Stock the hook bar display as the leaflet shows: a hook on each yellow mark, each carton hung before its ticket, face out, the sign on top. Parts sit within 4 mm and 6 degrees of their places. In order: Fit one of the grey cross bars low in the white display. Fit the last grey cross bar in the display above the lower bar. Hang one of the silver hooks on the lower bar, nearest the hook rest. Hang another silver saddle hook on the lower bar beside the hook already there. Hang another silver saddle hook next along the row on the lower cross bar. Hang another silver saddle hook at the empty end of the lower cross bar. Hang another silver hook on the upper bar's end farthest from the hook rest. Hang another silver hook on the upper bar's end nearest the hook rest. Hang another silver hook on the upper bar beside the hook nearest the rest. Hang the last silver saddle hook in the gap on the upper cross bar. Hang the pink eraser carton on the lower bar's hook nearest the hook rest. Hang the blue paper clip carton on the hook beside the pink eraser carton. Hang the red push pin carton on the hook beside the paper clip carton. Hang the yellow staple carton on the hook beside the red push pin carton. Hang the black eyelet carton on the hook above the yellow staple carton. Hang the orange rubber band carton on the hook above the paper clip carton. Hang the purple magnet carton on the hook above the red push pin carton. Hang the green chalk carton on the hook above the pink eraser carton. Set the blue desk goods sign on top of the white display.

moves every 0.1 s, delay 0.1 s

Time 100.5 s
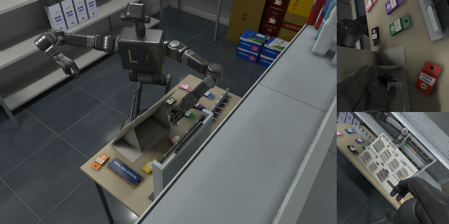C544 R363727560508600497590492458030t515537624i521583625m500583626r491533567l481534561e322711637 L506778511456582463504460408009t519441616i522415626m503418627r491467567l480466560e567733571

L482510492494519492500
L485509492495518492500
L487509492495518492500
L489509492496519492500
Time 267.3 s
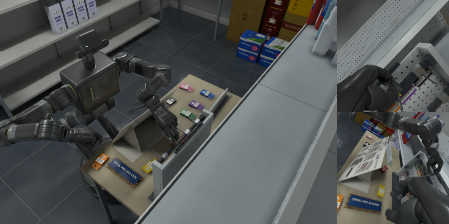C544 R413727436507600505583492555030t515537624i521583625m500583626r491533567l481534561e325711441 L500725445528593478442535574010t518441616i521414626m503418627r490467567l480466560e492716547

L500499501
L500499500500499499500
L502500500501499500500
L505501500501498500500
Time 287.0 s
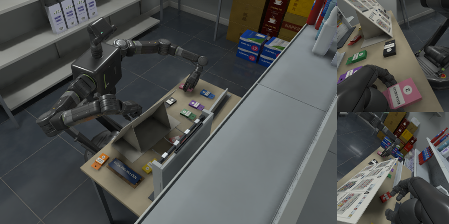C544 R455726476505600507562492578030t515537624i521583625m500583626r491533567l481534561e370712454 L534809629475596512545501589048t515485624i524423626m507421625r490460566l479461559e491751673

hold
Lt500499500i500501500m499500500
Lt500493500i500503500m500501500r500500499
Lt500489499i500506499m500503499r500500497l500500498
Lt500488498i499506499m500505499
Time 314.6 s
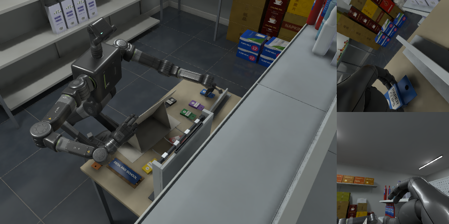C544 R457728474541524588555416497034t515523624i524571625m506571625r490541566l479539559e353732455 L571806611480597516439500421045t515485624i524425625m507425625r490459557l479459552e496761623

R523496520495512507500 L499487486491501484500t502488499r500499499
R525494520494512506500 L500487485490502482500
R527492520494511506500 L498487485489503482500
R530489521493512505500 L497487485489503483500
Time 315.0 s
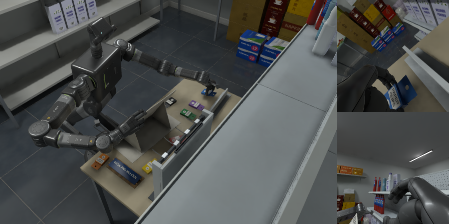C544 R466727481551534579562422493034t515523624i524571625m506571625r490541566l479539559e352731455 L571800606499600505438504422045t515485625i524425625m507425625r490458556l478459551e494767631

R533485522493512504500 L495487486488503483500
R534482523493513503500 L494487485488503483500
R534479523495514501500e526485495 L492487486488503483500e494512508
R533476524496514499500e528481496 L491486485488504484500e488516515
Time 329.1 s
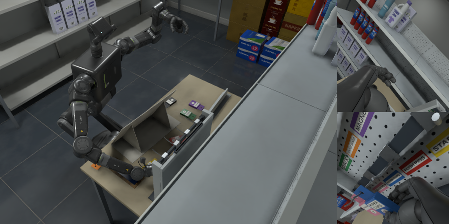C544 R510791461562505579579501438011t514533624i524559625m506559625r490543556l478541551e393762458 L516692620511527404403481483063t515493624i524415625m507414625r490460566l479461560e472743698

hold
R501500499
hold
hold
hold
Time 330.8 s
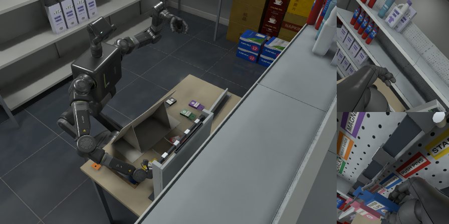C544 R512792459562505579579505438011t514533624i524558625m506560625r490543556l478541551e396761459 L516692620511527404403481483063t515493624i524415625m507414625r490460566l479461560e472743698

R500500499501500501500
R500500499
hold
hold
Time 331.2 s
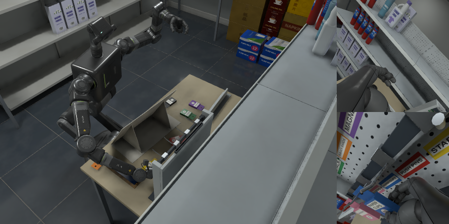C544 R513792459562505579578506438011t514533624i524558625m506560625r490543556l478541551e396761459 L516692620511527404403481483063t515493624i524415625m507414625r490460566l479461560e472743698

hold
Rt501506499i499497499m500497499
Rt501500500i500499500m500499500
Rt500499500i500501500m500501500
Rt500499500i500502500m500502500
Rt500499500i500503500m500503500
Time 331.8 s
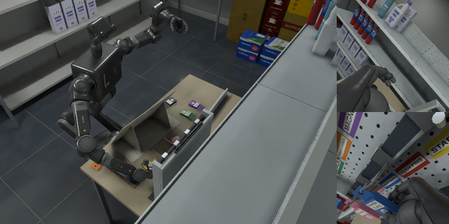C544 R513792459561505579578506438014t515531625i524559626m506560626r490543556l478541551e396761459 L516692620511527404403481483063t515493624i524415625m507414625r490460566l479461560e472743698

Rt500498500i500503500m500503500
Rt500492500i500509500m500508500r500498504l500499501
Ri500510500m500509500l501498505
Rr500498507l500499504
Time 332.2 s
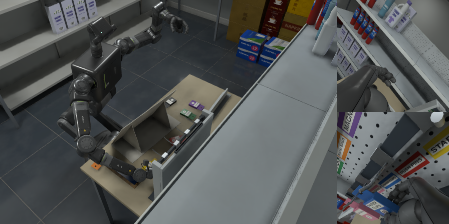C544 R513793459561505579578506438021t515528625i524563625m506565626r490543556l478541551e396761459 L517692620511527404403481483063t515493624i524415625m507414625r490460566l479461560e472743698

Rl500499503
Rl500500502
Rr500500502
Rr500500502l501500502
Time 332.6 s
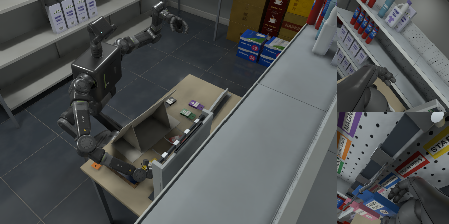C544 R513792459561505579578506438034t515522625i524571625m506572626r490541564l478540556e396761459 L516692620511527404403481483063t515493624i524415625m507414625r490460566l479461560e472743698

hold
Rr500500502l500500502
Rl500500502
hold
R498499499
R492499491
R484499484
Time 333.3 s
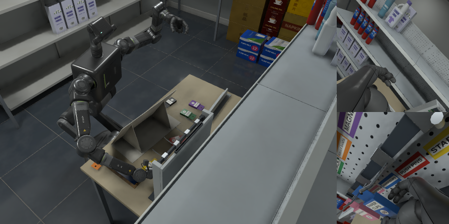C544 R512792458561505579579506438034t515522625i524571625m506572626r490541566l479539559e396761459 L517692620511527404403481483063t515493624i524415625m507414625r490460566l479461560e472743698

R473498485497499499500
R463497491494498497500
R452493498490496496500
R444490502487495495500
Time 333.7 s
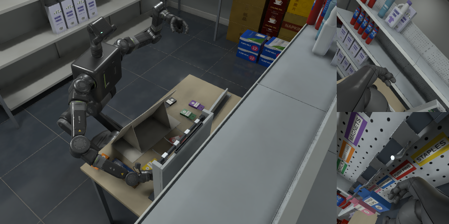C544 R501792453560508579580501439034t515522625i524571625m506572626r490541566l479539559e389759457 L517692619511527404403481483063t515493624i524415625m507414625r490460566l479461560e472743698

R441486505485494493500
R442481507485494492500
R448473509485493490500
R454464510485491489500
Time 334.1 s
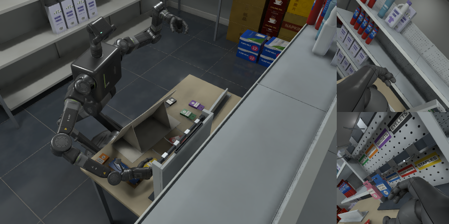C544 R478786456556519581583482447034t515522625i524571625m506572626r490541566l479539559e369752454 L516692619511527404403481484063t515493624i524415625m507414625r490460566l479461560e472743698

R464456511486490487500
R472449511487489487500
R480444510488489487500
R483441507489489486500
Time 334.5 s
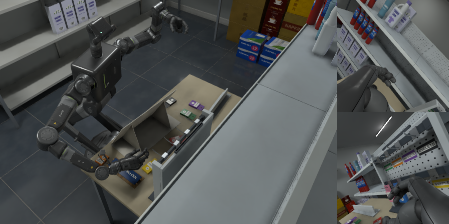C544 R464769460549526583584459463034t515522625i524571625m506572626r490541566l479539559e357740454 L516692620511527404403481483063t515493624i524415625m507414625r490460566l479461560e472743698

R484440505490489486500
R484441504491489486500
R482441503492490487500
R481444501492491487500
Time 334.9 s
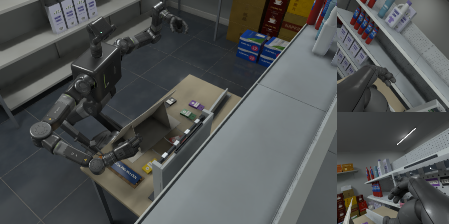C544 R457746462542530586578440482034t515522625i524571625m506572626r490541566l479539559e352733455 L516692620511527404403481483063t515493624i524415625m507414625r490460566l479461560e472743698

R481452500493493489500
R484462499495494491500
R490478499
R496492500499498498500
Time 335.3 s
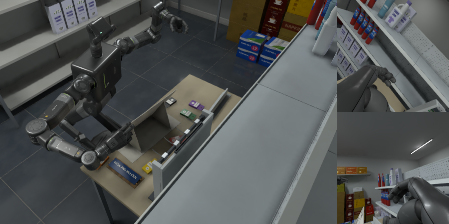C544 R450728462538532587570429495034t515522625i524571625m506572626r490541566l479539559e349730456 L516692620511527404403481483063t515493624i524415625m507414625r490460566l479461560e472743698

hold
hold
R501499500
hold
B501501497
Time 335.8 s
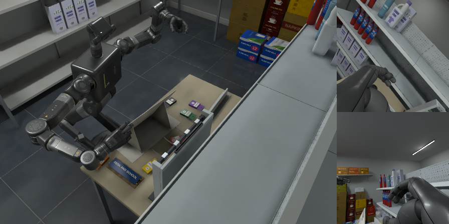C544 R449728462538532587569428496034t515522625i524571625m506572626r490541566l479539559e349730456 L516692620511527404403481483063t515493624i524415625m507414625r490460566l479461560e472743698

B503505487
B505510472
B508515458
B511519447
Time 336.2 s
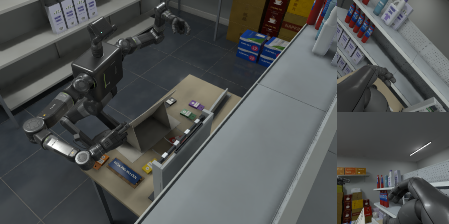C544 R444728460543532585569428492034t515522625i524571625m506572626r490541566l479539559e346730459 L520691614506527404402482489063t515493624i524415625m507414625r490460566l479461560e478743696

B514522437
B515525430
B516525427
B516525426
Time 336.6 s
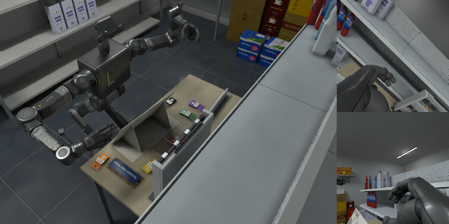C544 R429728459558532575566428479034t515522625i524571625m506572626r490541566l479539559e332730475 L532692595487527404402481508063t515493624i524415625m507414625r490460566l479461560e505743685

B515524429
B513523436
B512519446
B509515457
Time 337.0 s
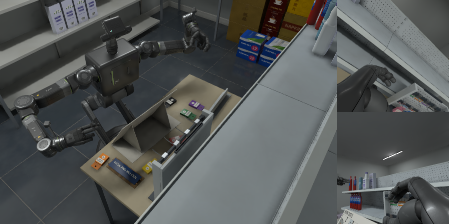C544 R412728461572532561561428466034t515522625i524571625m506572626r490541566l479539559e320730497 L541692573468527409406481528063t515493624i524415625m507414625r490460566l479461560e534743665

B506510470
B503505485
hold
hold
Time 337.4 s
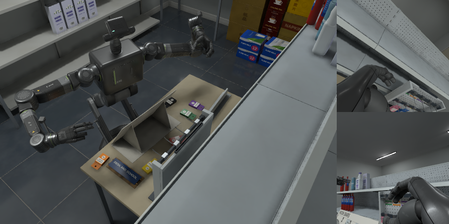C544 R406728462577532556558428461034t515522625i524571625m506572626r490541566l479539559e316730508 L543692564461526412408481535063t515493624i524415625m507414625r490460566l479461560e545743654

hold
hold
hold
L497511490503503498500
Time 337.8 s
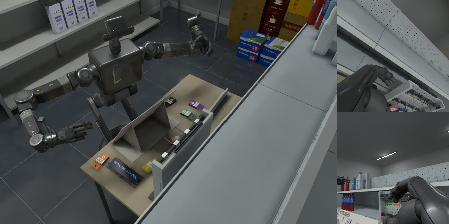C544 R405728462577532556558428462034t515522625i524571625m506572626r490541566l479539559e316730507 L543691564461527412408481535063t515493624i524415625m507414625r490460566l479461560e545743654

L492523480507505496500
L488534470510508493500
L488540465511510491500
L488545464511511490500
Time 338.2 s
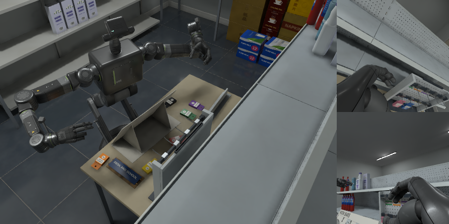C544 R405728462577532556558428462034t515522625i524571625m506572626r490541566l479539559e316730507 L539702556457538418410484540063t515493624i524415625m507414625r490460566l479461560e546744651

L489546465510512490500
L490548467510513489500
L492549468510513489500
L492549470509513488500
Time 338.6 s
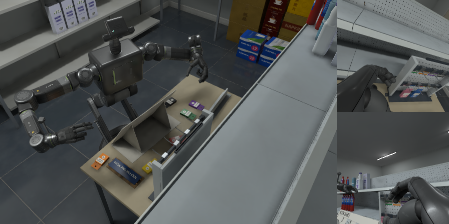C544 R405728462577532556558428462034t515522625i524571625m506572626r490541566l479539559e316730507 L534721542450555433416490554063t515493624i524415625m507414625r490460566l479461560e547749643

L492550471508514488500
L492551472507515488500
L492552474506515488500
L492552475506515489500
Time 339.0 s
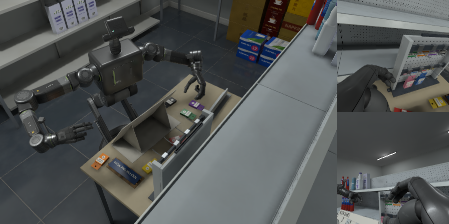C544 R405728462577532556558428462034t515522625i524571625m506572626r490541566l479539559e316730507 L531742531449570450427496569063t515493624i524415625m507414625r490460566l479461560e546756635

L491552476506515489500
L489553476506515489500
L487553477506514489500
L485553478505513489500
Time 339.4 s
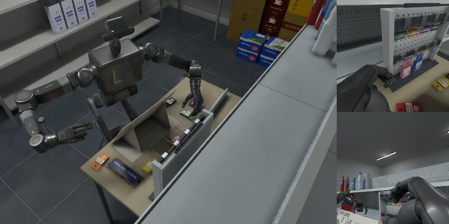C544 R405728462577532556558428462034t515522625i524571625m506572626r490541566l479539559e316730507 L527764522452581467443500582063t515493624i524415625m507414625r490460566l479461560e544764627

L483552478505513490500
L481552478505512490500
L480549479504510491500
L481542482504508492500
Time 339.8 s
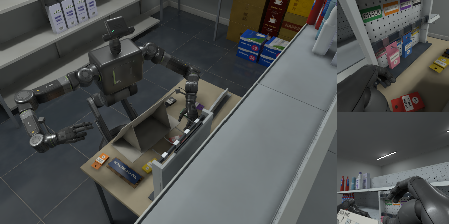C544 R405728462577532556558428462034t515522625i524571625m506572626r490541566l479539559e316730507 L520785513459589481458500591063t515493624i524415625m507414625r490460566l479461560e540771619

L484532487503506494500
L491518493501503496500
L497507498500501498500
L500500501
